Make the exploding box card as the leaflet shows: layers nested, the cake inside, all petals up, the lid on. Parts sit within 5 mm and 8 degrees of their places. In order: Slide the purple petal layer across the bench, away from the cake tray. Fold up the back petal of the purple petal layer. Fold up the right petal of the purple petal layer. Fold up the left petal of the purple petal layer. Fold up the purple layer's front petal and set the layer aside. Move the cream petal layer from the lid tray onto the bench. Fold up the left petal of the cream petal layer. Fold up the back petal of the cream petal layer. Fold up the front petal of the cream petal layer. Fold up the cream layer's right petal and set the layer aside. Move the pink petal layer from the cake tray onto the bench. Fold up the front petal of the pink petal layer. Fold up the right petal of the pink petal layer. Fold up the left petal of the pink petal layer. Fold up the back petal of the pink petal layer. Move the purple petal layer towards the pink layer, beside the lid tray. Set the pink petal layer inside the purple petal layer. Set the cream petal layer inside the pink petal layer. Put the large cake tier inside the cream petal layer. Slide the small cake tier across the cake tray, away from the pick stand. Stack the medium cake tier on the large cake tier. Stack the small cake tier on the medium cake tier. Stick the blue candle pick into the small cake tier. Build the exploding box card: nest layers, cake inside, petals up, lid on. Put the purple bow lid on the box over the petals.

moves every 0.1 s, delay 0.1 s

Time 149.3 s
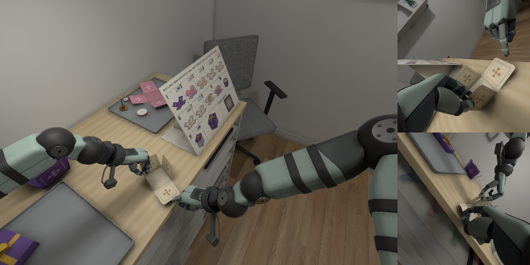C546 R495646311492599510412488546000t528566579i524592602m505534554r492531549e575554297 L455635336502600501424502436002t513470605i520455606m505458606r492466555e386581275

Lt500497500m500501499
Lt500495498i499503499m500504498
Lt501492496i498505498m499506497r500500498
Lt501489495i498507497m499507496
Li498506498m499506497r500500497
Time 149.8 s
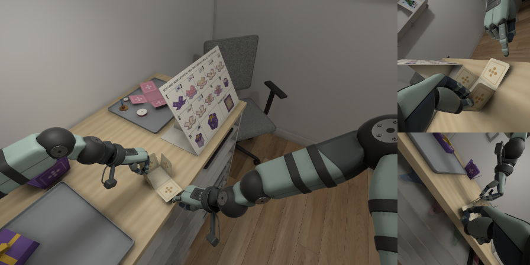C546 R495646311492599510412488546000t528566579i524592602m505534554r492531549e575554297 L455635336502600501424502436000t513468604i520458605m505459605r492466554e386581275

L500499498
Lr500500498
L500499498r500500498
hold
Li499505498r500500498
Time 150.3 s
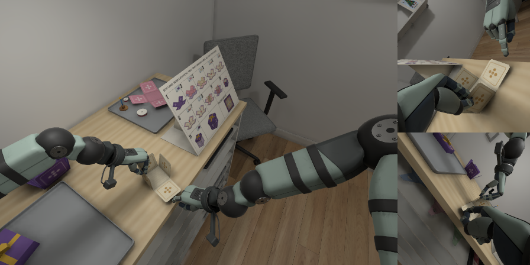C546 R495646311492599510412488546000t528566579i524592602m505534554r492531549e575554297 L455635336502600501424502436000t513468604i520458605m505459605r492466551e386580275

hold
R501499500500499500500 L500499498501500500500r500499498
R503500501500498500500 L500499498502500499500
R505500503500496500500 L499499497502500498500
R507501505500493500500 L498499496503500497500r500499498
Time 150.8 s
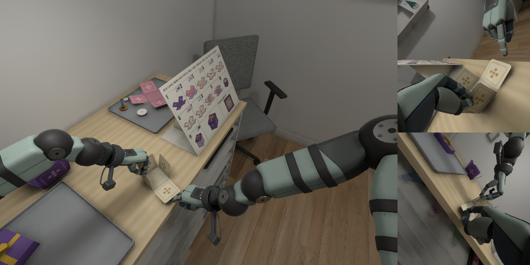C546 R496646311491599510411488544000t528566579i524592602m505534554r492531549e577554297 L454635336503600503424504436000t513468604i520459605m505459605r492465549e385580273

R507503507500492500500 L498500496504500496500
R506507506500494501500 L498500496504500495500
R504510504500496501500 L498499496504500495500
R502512502 L498499496504500496500
R499510502 L497500496505500496500
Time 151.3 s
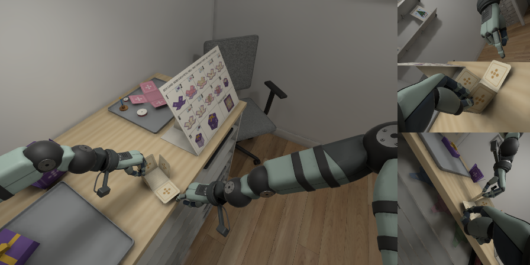C546 R498650315490599509407487535000t528566579i524592602m505534554r492531549e580558297 L453635334510599510424514436000t513468604i520459605m505459605r492464547e382580266

R497507503 L497501496505500495500
R495502505 L497500495505500495500
R494500506 L497500495505500495500
R494497505500502500500 L497500496505500495500
R494493503500504500500 L498500496505500495500
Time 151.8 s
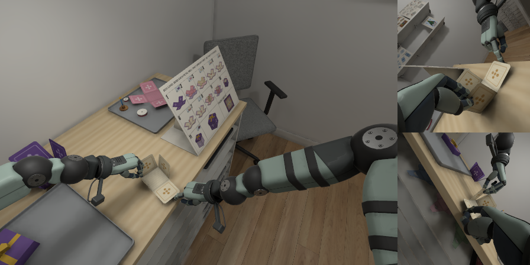C546 R495651318490599509408487537000t528566579i524592602m505534554r492531549e576559298 L451635333520596519426528438000t513468604i520459605m505459605r492464547e380578258

R492485503500509501500e495493500 L498500496505500495500
R488477503499515502500e489489500 L498501495504501495500
R482473506498521502500 L498501496504501496500
R475474510498523502500 L498501497503500497500
R471480517498520502500 L498500498503500498500
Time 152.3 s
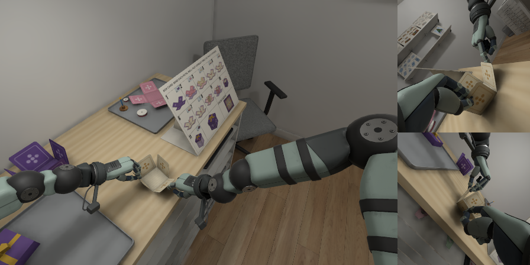C546 R487641321490599509421487560000t528566579i524592602m505534554r492531549e568552299 L450636332526593525428536441000t513468604i520458605m505460605r492464547e378577254

R470489522499514502500 L499500498501500499500
R473500525499508501500 L501499499
R476510524
R481517520
R487520514
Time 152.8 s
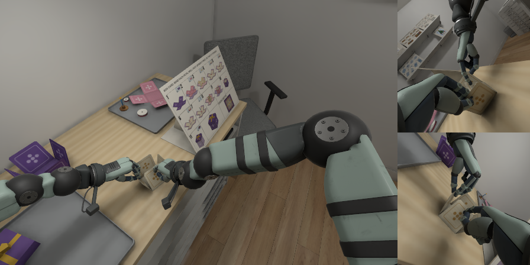C546 R474643332490599509431487571000t528566579i524592602m505534554r492531549e552556300 L450636332527593526429537441000t513468604i520458605m505460605r492464547e379577253

R493518508
R497516503
R499512501
R500508500e499511502
R501504499
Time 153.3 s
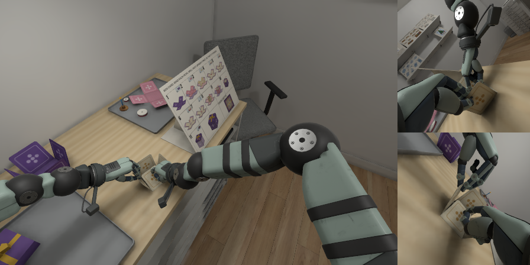C546 R471650335490599509430487571000t528566579i524592602m505534554r492531549e549563301 L450636332527593526429537441000t513468604i520458605m505460605r492464547e379577253

R501502499
hold
Lt500489497m500504498
hold
R502496496
R504490492
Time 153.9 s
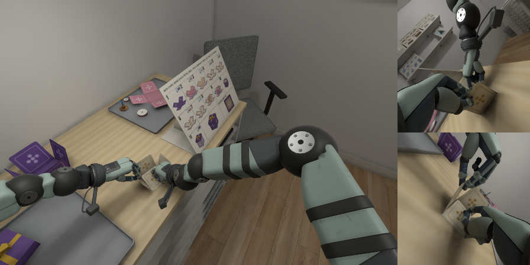C546 R471651335490599509430487571000t528566579i524593602m505534554r492531549e550563302 L450636332527593526429537441000t513468604i520458605m505459605r492464547e379577253

R509485485500499500500
R516483478
R522482474
R525484474
R521479479500499500500
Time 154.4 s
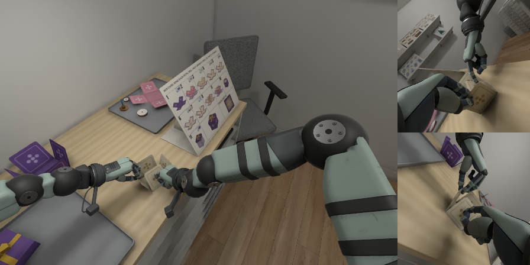C546 R479643325490599509430486570000t528566579i524593602m505534554r492531549e558554300 L450636332527593526429537441000t513468604i520458605m505459605r492464547e379577253

R511467488
R499467501
R486480513
R482498517
R485513515e485518507
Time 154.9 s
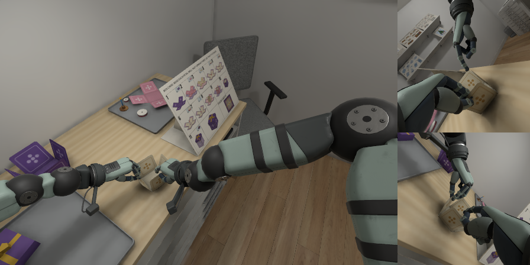C546 R478632327490599509429487569000t528566579i524593602m505534554r492531549e558547298 L450636332527593526429537441000t513468604i520458605m505459605r492464547e379577253

R495517505 L501499499
R507513494
R515506485
R518502482
R514500485
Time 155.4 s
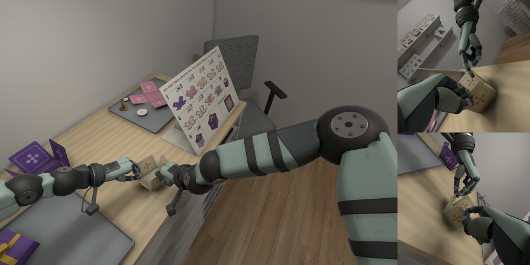C546 R480638324490599509429487569000t528566579i524593602m505534554r492531549e560550299 L450636332527593526428537441000t513468604i520458605m505459606r492464547e378577253

R509499491
R504494496
R501486498
R507478494 L501498499
R519474486500501500500 L501497498t500489496m499506497
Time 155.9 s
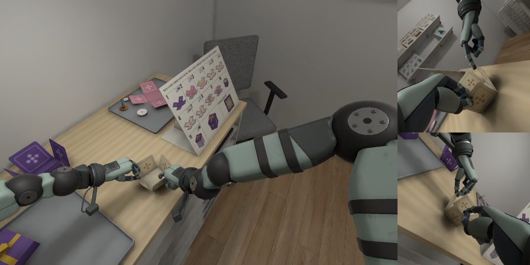C546 R485632321490599509429487570000t528566579i524593602m505534554r492531549e563546297 L450636332527593526429537441000t513468604i520458605m505459606r492464547e379577253

R534472487499502499500 L501490499
R545473498497503497500e539480481 L500480500500499500500
R552474510495505496500e543485479 L492476507501495500500
R554476517494505495500e540488477 L480480518502489500500
R548478518494505495500e532490478 L468487528503482499500
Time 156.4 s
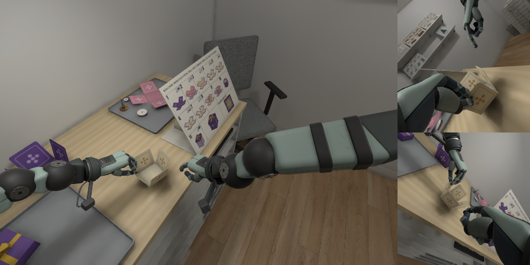C546 R505620323495600504433494574000t528566579i524593602m505534554r492531549e582536287 L446628335525592529433538436000t513468604i520458605m505459606r492464547e378575251

R537482515496504496500 L460491534504478499500
R523489509498503497500 L456494537504476499500
R511495504 L455495539505475499500
L456495539505475499500
L457495539505475499500
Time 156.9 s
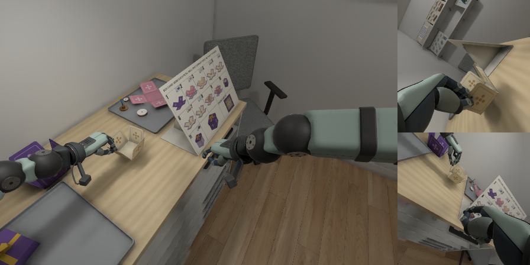C546 R516615328500600500437500577000t528566579i524593602m505534554r492531549e589534282 L423625355511589544465545418000t513468604i520458605m505459606r492464547e378576252

L456495540505475499500
L457495539504475499500
L462495534504478499500
L470496527503483499500
L481497516502489499500
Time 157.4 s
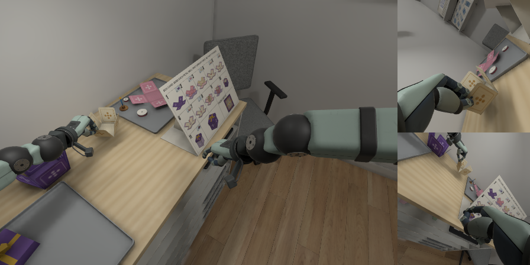C546 R516615327500600500437500577000t528566579i524593602m505534554r492531549e589534281 L401623373494586551501551414000t513468604i520458605m505459606r492464547e380579261

R501499498 L493497506
L499498500
L501499499501500501500
L501499499
hold
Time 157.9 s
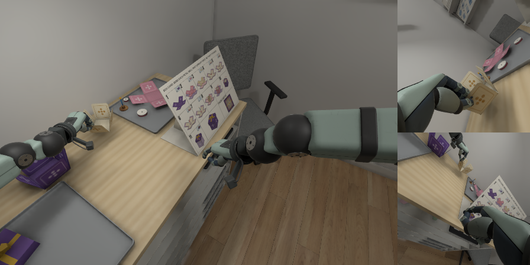C546 R516615327500600500437500577000t528566579i524593602m505534554r492531549e589533281 L398622375492585552504552415000t513468604i520458605m505459606r492464547e381579263

L501501499499499500500
L501505499497499499500
L501510500495499499500
L501516500493498499500e505507510
L501519501492497498500e505509511
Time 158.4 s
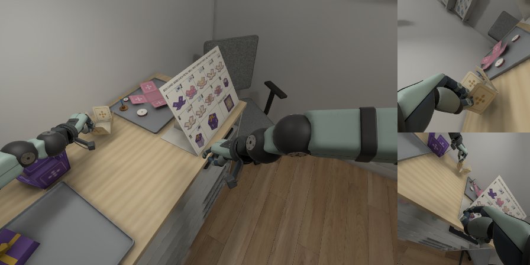C546 R516615327500600500437500577000t528566579i524593602m505534554r492531549e589534281 L398627376492588546507546412000t513468604i520458605m505459606r492464547e382581265

L500519502492498498500
L500514503492499499500
L500511502493499499500
L500507502495500499500
L501505501496500499500
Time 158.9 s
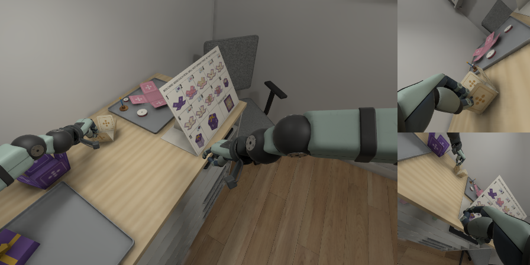C546 R516615327500600500437500577000t528566579i524593602m505534554r492531549e589534281 L398635377494594534510534407000t513468604i520458605m505459606r492464547e384583270

L501502500497500500500
hold
hold
Lt501492497i499504499m500505497
Lt500497499i500501499m500502499
Lt500501500i500499500m500499500
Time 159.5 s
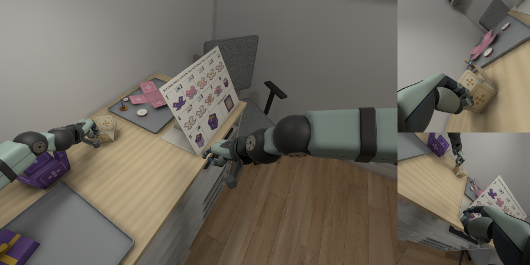C546 R516615327500600500437500577000t528566579i524593602m505534554r492531549e589534281 L398636377494595531510532406000t513468604i521458605m505459606r492464547e385583271

hold
Lt500501500i500499500m500499500
Li500499500m500499500
Lt500503500i500497500m500497500
L501498499t500506500i500491501m500491500r500501502
L501493498t500509500i500487501m500488500r500501504
L501488497t500511500i500487500m500487500r500500505
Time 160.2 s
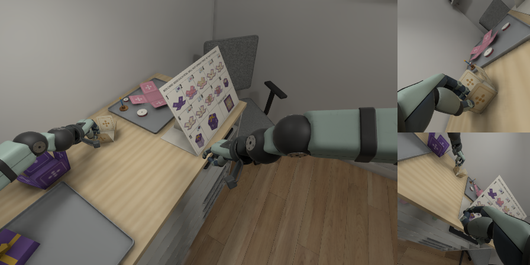C546 R516615327500600500437500577000t528566579i524593602m505534554r492531549e589534281 L398636377494595531510532406009t513473605i521452606m505453606r492465548e385583271

L501481496t500507500i499492499r500501505
L500477495500499500500t500503500r500501504
L491475495497495499500t500499500r500501503
L479478494493491499500t500499500
L465484492489485498500r500500501
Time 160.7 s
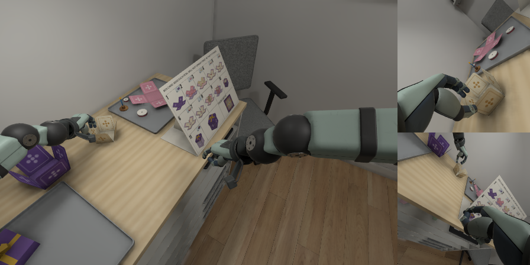C546 R516615327500600500437500577000t528566579i524593602m505534554r492531549e589534281 L395626375493596529515529406027t513481605i520441605m505442606r492466554e384580271

L453490490487480497500r500500501
L448492490485478496500
L449493489485478497500e515493528
L462494491488483498500
L475497493492488499500
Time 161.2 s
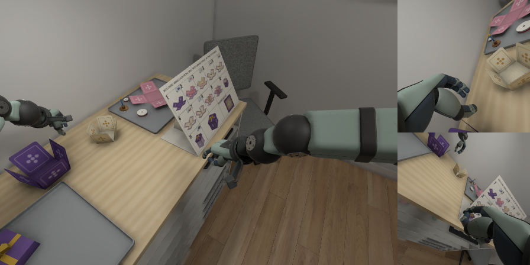C546 R516615327500600500437500577000t528566579i524593602m505534554r492531549e589534281 L371621369494600503549505413026t513480605i520441605m505442606r492466555e390575281

L488497496496494500500
L496498497
hold
L501499498500500500500
hold
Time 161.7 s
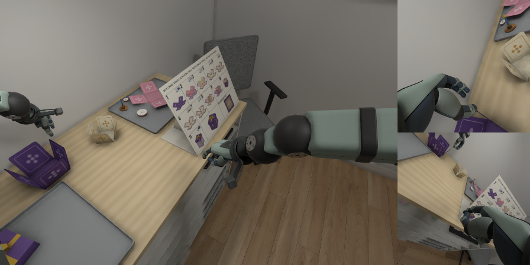C546 R516615327500600500437500577000t528566579i524593602m505534554r492531549e589534281 L366621368495600497555500417026t513480605i520441605m505442606r492466555e391574283

hold
B504498500
B510495500
B518492499
B525489499
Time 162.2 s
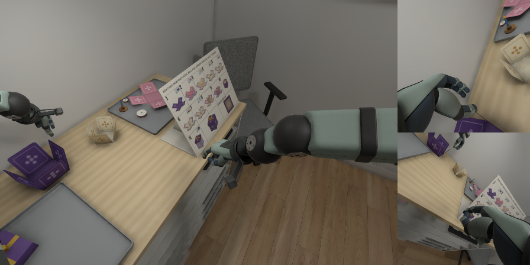C546 R517615328500600500437500577000t528566579i524593602m505534554r492531549e589534281 L366621369495600497555500417026t513480605i520441605m505442606r492466555e391574283

B532485498
B538482498
B543480498
B548478498
B552476498
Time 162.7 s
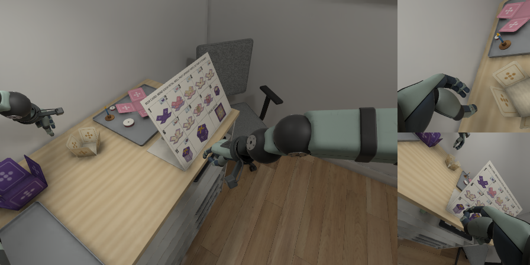C546 R517615328500600500437500577000t528566579i524593602m505534554r492531549e589534282 L366621368495600497555500417026t513480605i520441605m505442606r492466555e392574284

B555474497
B556474497
B558473497
L501498498 B558473498
B556474498
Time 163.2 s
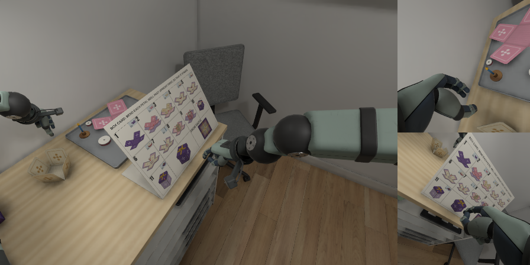C546 R516615327500600500437500577000t528566579i524593602m505534554r492531549e589534281 L366621368495600497555500417026t513480605i520441605m505442606r492466555e391574283

B554475498
B552476497
B548478498
B542480498
B537482498
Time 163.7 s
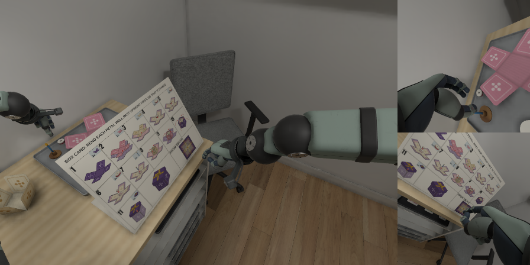C546 R516615327500600500437500577000t528566579i524593602m505534554r492531549e587533279 L366621367495600497555500417026t513480605i520441605m505442606r492466555e390574280

B531485498
B525489499
B518492499
B510495500
hold
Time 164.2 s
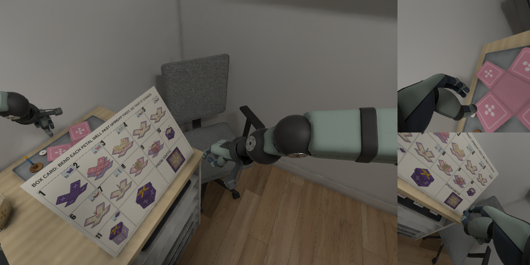C546 R516615326500600500437500577000t528566579i524593602m505534554r492531549e588533280 L366621367495600497555500417026t513480605i520441605m505442606r492466555e391574282

hold
hold
hold
hold
hold
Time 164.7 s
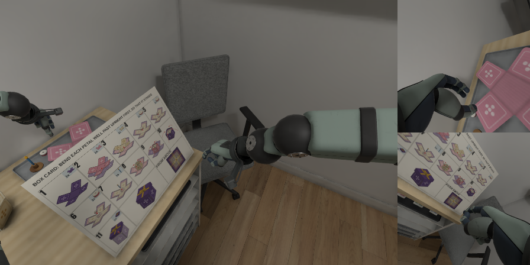C546 R516615327500600500437500577000t528566579i524593602m505534554r492531549e589534281 L366621368495600497555500417026t513480605i520441605m505442606r492466555e392574283

hold
hold
hold
hold
hold
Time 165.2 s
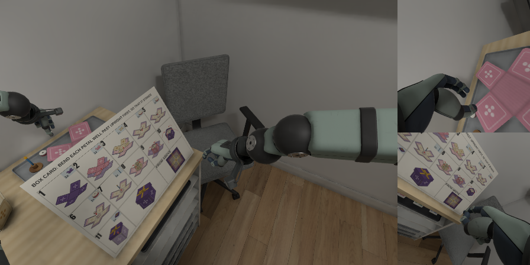C546 R516615327500600500437500577000t528566579i524593602m505534554r492531549e589534281 L366621368495600497555500417026t513480605i520441605m505442606r492466555e391574283

Lt500504501i501494501m500498500
Lt500518501i501478499m500486500r500500509
Lt499535495i499464493m500471497r498485532
Lt498542487i498459486m499458490r497448540
Lt499534486i497471488m498463487r496432526
Lt499520487i498482489r499436502
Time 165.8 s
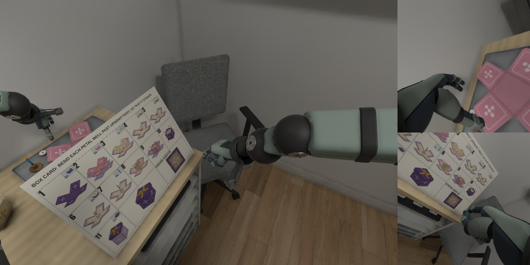C546 R516615327500600500437500577000t528566579i524593602m505534554r492531549e589534281 L366621368495600497555500417081t511522597i519398595m504402599r488426598e391574283

Lt502509492m499488492r501465490
Lm500494496r502485493
Lt501500500i500501501m500501501r501500501
L498501496t500496504i500505505m500506506r500506505
L493505493t500492506i500509507m500510508r500510508
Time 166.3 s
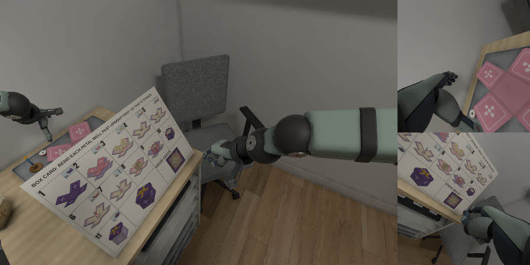C546 R516615327500600500437500577000t528566579i524593602m505534554r492531549e589534281 L366621368495600497555500417081t513530590i518391591m503391593r490392590e391574283

L488510489t500490508i500511508m500511508r500511508
L485514487500501500500t500491506i500511507m500512507r500511507
L488516490t500494504i500508505m500506503r500506503
L494516494t500495503m500505503r500504502
L499515497t500495503i500503502m500502501
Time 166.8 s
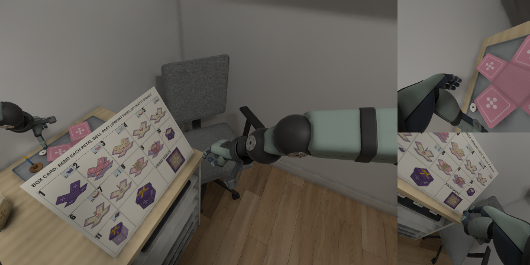C546 R516615327500600500437500577000t528566579i524593602m505534554r492531549e589534281 L360628364495600497554500416081t513519599i517405601m503406603r490406600e388577278

L501514498t500499500i500501500
L501513499t500505497i500499500
L501513498t500501499i500501501
L501511499t500497501
L501508498i500501500m500501500
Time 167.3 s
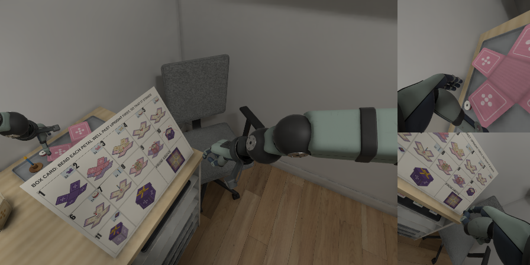C546 R516615327500600500437500577000t528566579i524593602m505534554r492531549e589534281 L360635363495600497554500416081t513518599i517406602m503407604r490407601e388579278

Lt500501499i500501500m500500501
Lt500500501m500500501
Lt500498501i500502501m500501500
L501499499t500499500i500499500m500500499
Lt500498500i501500500
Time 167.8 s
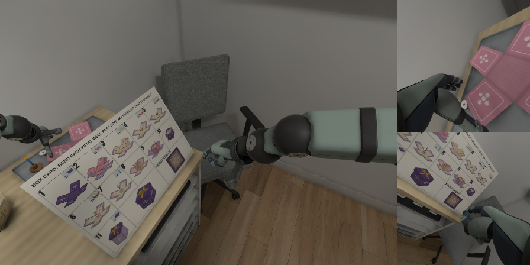C546 R516615327500600500437500577000t528566579i524593602m505534554r492531549e589534281 L360637363495600497554500416081t513514601i517408603m503408604r490407601e388579278

L502503499m500499500
L502508498
L502515498
L501518499
L501518499
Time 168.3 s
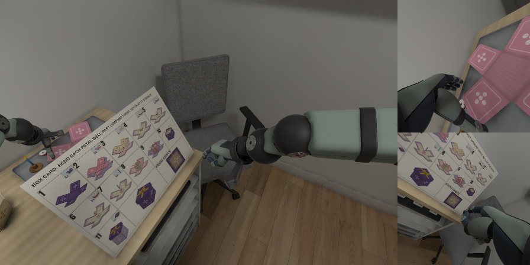C546 R516615327500600500437500577000t528566579i524593602m505534554r492531549e589534281 L360642363495600497554500416081t513513601i518408602m503407604r490407601e388581278

L501515499i499500500
L501510499
L501506498
hold
hold
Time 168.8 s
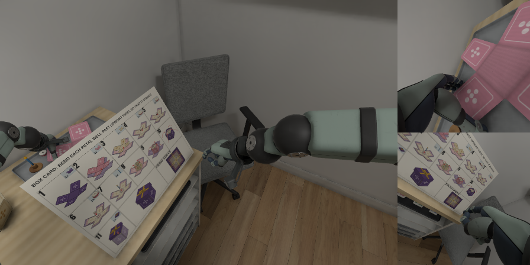C546 R516615327500600500437500577000t528566579i524593602m505534554r492531549e589534281 L360648363495600497554500416081t513513601i517408602m503407604r490407601e388583278

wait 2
Lt500497501i501502501m500504501r500504502
Lt501491503i501505502m500505501r499505502
L501499499t501494502i501505502m499505501r498505502
Lt502491503i501505502m499505501r498505501
Lt502490503i500505502m500505501r499505501
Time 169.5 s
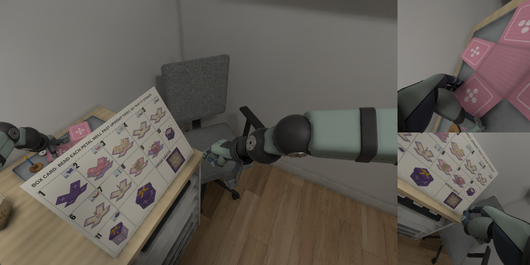C546 R516615327500600500437500577000t528566579i524593602m505534554r492531549e589534281 L360648363495600497554500416081t514506604i518413604m503413605r488412603e388583278

Lt502490502i500505501m500505500r500505501
Lt502489502m500505501r501505501
Lt501488501i500505501m500505500r501505501
Lm500505500
hold
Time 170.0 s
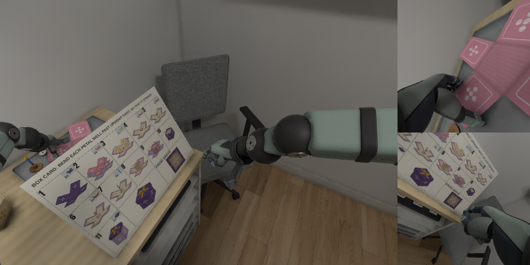C546 R516615327500600500437500577000t528566579i524593602m505534554r492531549e589534281 L360648363495600497554500416075t516503605i519413604m503418605r488417604e388583278

Lt499489501i500506502
hold
L501498499
L501494499
L501488499
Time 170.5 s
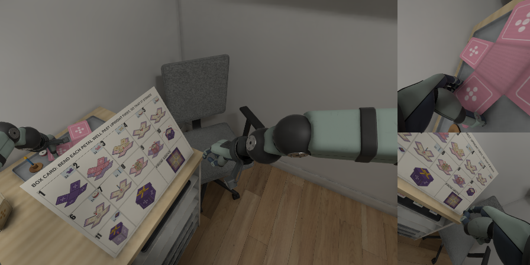C546 R516615327500600500437500577000t528566579i524593602m505534554r492531549e589534281 L360648363495600497554500416075t516503605i519413605m503418605r488417604e388583278

L501479498
L501471498
L501467498
L502466499e502494503
L503465498e501494503
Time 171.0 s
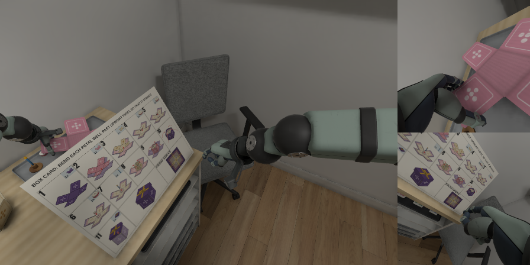C546 R516615327500600500437500577000t528566579i524593602m505534554r492531549e589534281 L360634363495600497554500416075t516503605i519413605m502419605r489418604e388579278

L506465496e500490503
L509461495
L511460493
L512460492
L511463492
